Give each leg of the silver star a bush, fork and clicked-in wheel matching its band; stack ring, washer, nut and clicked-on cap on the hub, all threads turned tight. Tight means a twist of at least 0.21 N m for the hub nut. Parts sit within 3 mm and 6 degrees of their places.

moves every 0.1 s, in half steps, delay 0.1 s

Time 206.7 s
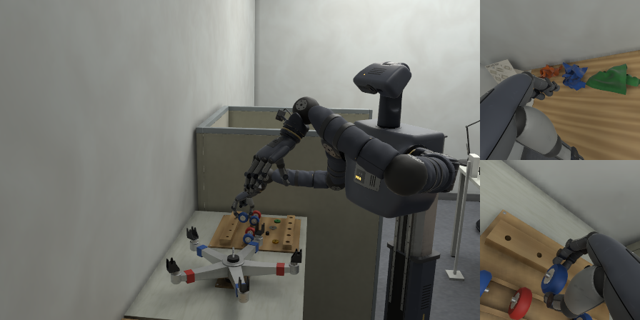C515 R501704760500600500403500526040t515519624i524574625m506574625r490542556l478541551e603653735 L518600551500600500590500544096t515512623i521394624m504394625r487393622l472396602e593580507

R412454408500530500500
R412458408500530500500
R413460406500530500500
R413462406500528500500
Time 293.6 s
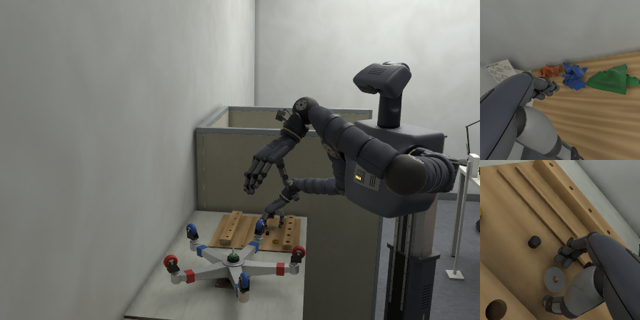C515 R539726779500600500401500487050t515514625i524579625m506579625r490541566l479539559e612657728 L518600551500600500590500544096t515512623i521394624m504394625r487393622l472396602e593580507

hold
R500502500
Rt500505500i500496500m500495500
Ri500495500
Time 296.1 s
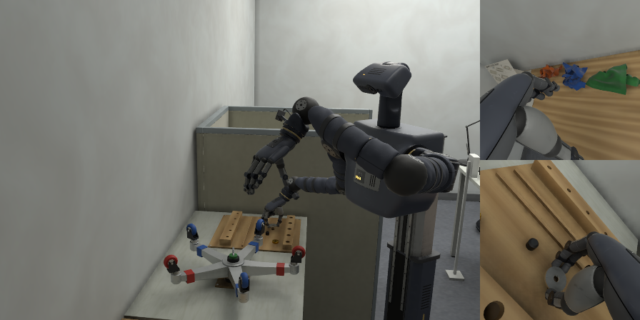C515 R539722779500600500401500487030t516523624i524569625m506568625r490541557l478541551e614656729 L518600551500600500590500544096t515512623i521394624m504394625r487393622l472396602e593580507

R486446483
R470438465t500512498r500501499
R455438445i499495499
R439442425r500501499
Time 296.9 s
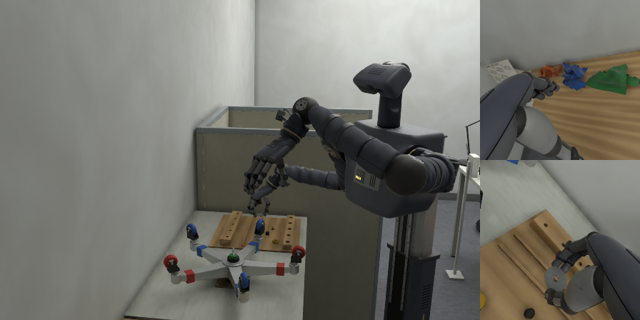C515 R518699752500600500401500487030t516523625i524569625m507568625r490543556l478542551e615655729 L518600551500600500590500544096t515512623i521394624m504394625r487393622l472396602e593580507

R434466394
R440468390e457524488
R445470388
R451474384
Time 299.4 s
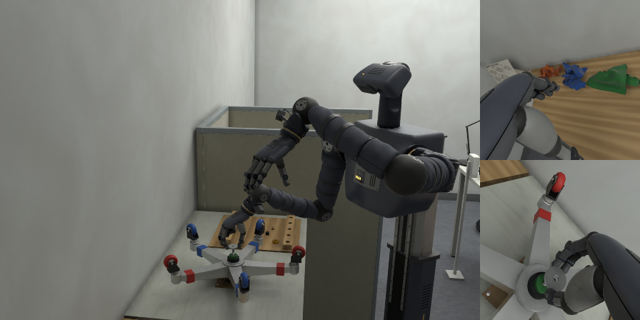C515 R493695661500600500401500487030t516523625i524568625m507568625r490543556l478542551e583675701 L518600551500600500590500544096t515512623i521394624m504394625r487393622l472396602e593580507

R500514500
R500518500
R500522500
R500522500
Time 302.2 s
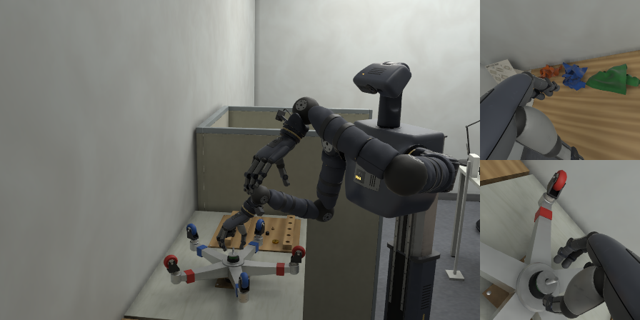C515 R493694661500600500401500487045t515517625i524576625m506577625r490540566l479539559e582675701 L518600551500600500590500544096t515512623i521394624m504394625r487393622l472396602e593580507

R522440514500482500500t500501500i500499500r500501500l500500501
R542438530500464500500t500505499i500497499m500496499r500500499l501500500
R566448545501446498500t500498500i500499500m500499500r500500501l500500501
R580464556501434498500
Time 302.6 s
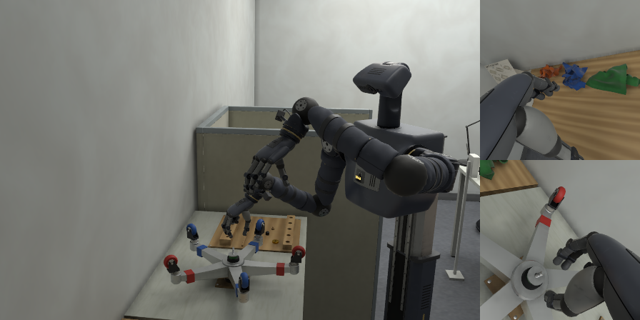C515 R499683665500600500405499469038t515521624i524574625m506575625r490540565l479539559e582672708 L518600551500600500590500544096t515512623i521394624m504394625r487393622l472396602e593580507

R583478559500428500500i500501501e569442595
R578488561498426499500t500499500e570440579
R573496563499426497500e562440567
R568502568501426498500e551444553
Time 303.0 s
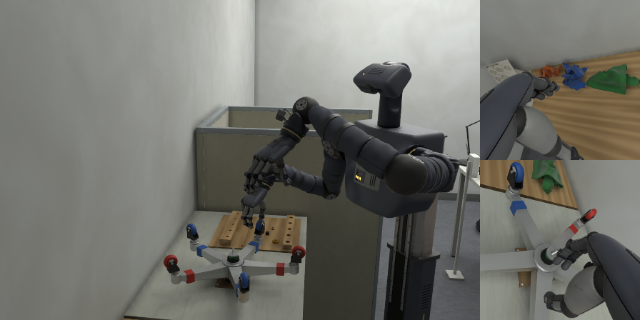C515 R516678678500600500433500426041t515519624i524575626m506575625r490540566l478539559e594661728 L518600551500600500590500544096t515512623i521394624m504394625r487393622l472396602e593580507

R561508573500426500500
R556514580498428499500
R551520586498428499500
R546526593501428498500
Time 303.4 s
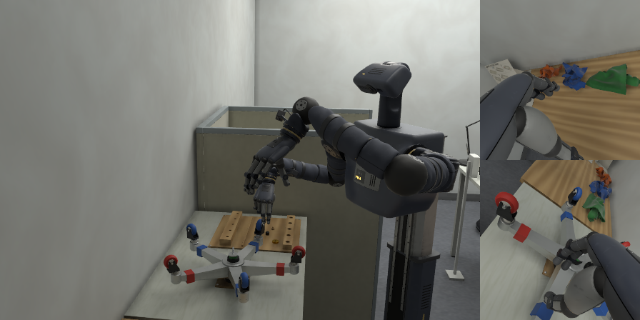C515 R530680695499600500487499401041t515519624i524575626m507575625r490540566l478539559e604648739 L518600551500600500590500544096t515512623i521394624m504394625r487393622l472396602e593580507

R538534600501430498500
R531542606501438498500
R525554612501460498500
R519564614
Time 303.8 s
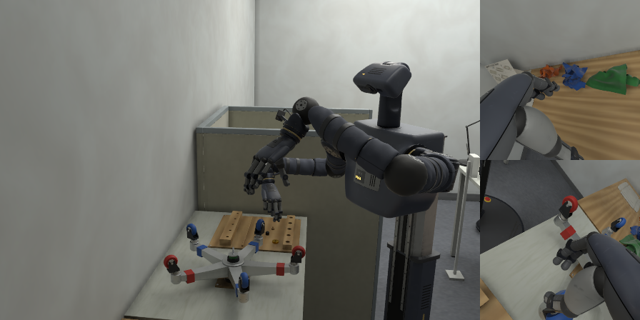C515 R537689717500600499529499404041t515519624i524575626m506575625r490540566l478539559e603641744 L518600551500600500590500544096t515512623i521394624m504394625r487393622l472396602e593580507

R515578609
R511588597
R507592573
R503588552
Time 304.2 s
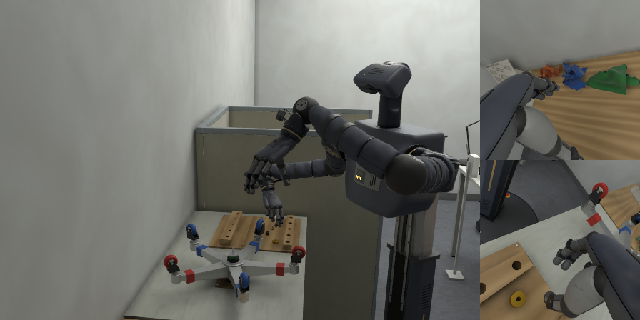C515 R539704735500600499530499404041t515519624i524575626m506575625r490540566l478539559e603641744 L518600551500600500590500544096t515512623i521394624m504394625r487393622l472396602e593580507

R503572528
R503550512
R503526503
hold
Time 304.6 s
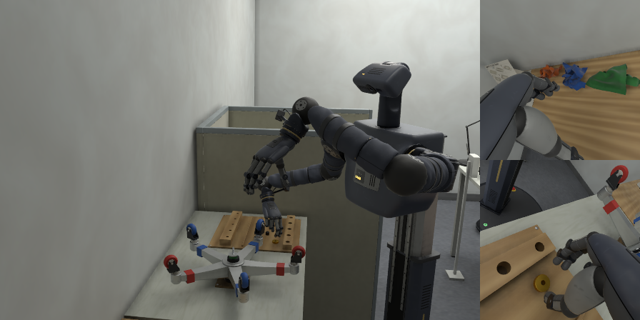C515 R539717741501600500530499404041t515519624i524575626m506575625r490540566l478539559e598645742 L518600551500600500590500544096t515512623i521394624m504394625r487393622l472396602e593580507

hold
hold
R502514501
R504528500
R504532500
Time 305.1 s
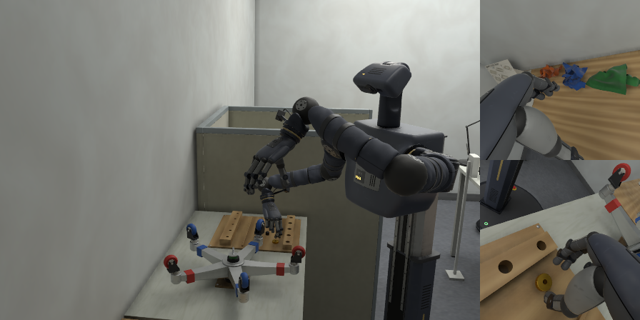C515 R539719741501600500530500404041t515519624i524575626m506575625r490540566l478539559e597646742 L518600551500600500590500544096t515512623i521394624m504394625r487393622l472396602e593580507

R502530501
R500526500
R500518500
R500512500
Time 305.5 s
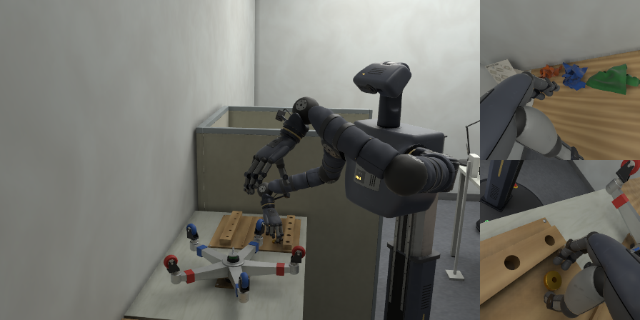C515 R540725741501600500530500404041t515519624i524575626m506575625r490540566l478539559e596648740 L518600551500600500590500544096t515512623i521394624m504394625r487393622l472396602e593579507

R500506500
hold
R500500500
Rt500505500i500493499m500495500
hold
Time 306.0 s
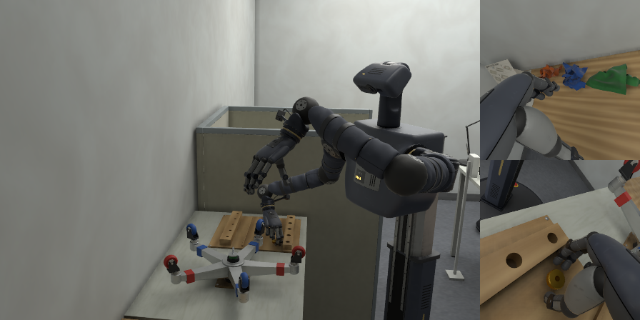C515 R540727741501600500530500404041t515519624i524575626m506575625r490540566l478539559e595648740 L518600551500600500590500544096t515512623i521394624m504394625r487393622l472396602e593579507

Ri500494500m500495500
Rt500503500i500496500m500495500
Rt500503500i500496500m500495500
Rt500503500i500495500m500495500
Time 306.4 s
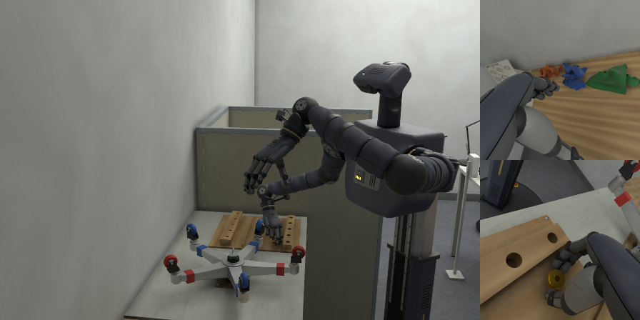C515 R540727741500600500529500404028t515524624i524567625m506568625r490540566l478539559e595648740 L518600551500600500590500544096t515512623i521394624m504394625r487393622l472396602e593579507

Rt500504500i500495500m500495500
Rt500499500i500501500m500495500
Rt500504499i499498499m500499499
Rt501512497i499495498m500497498r500500498l501500498
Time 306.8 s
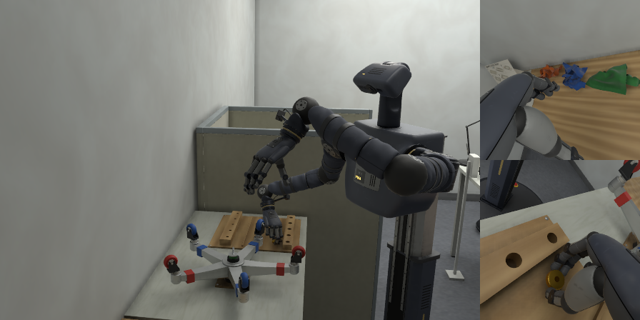C515 R540726741500600500530500404025t515524625i524564625m507563626r490540566l478539559e595648740 L518600551500600500590500544096t515512623i521394624m504394625r487393622l472396602e593579507

Rt501516496i499493498m499495497r500500497
Rr500500497l501500497
Rt501513497i499493498r500500497
Rr500500497l501500498
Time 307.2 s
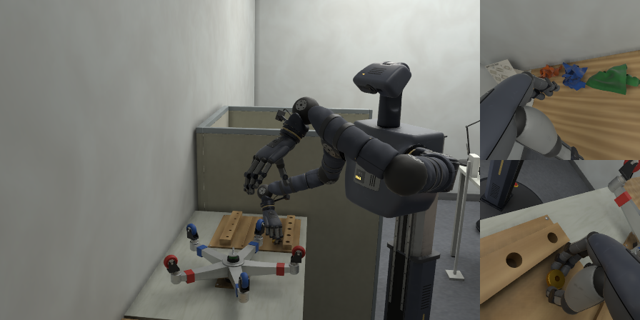C515 R540727741500600500530500404022t515527624i524564625m506564625r490540563l479539557e595648740 L518600551500600500590500544096t515512623i521394624m504394625r487393622l472396602e593579507

Rr500500497l500500498
hold
Rr500501497l500500498
R500494500
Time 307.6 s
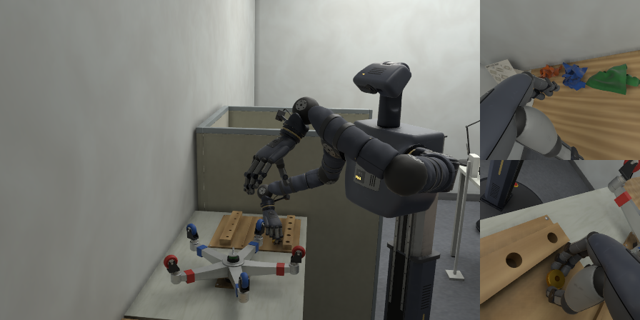C515 R540727741500600500530500404022t515527624i524564625m506564625r490540560l479539554e595648740 L518600551500600500590500544096t515512623i521394624m504394625r487393622l472396602e593579507

R500484500i499492498r500501498l500501498
R501468498
R501454498r499501498
R500440489500498500500l500501499
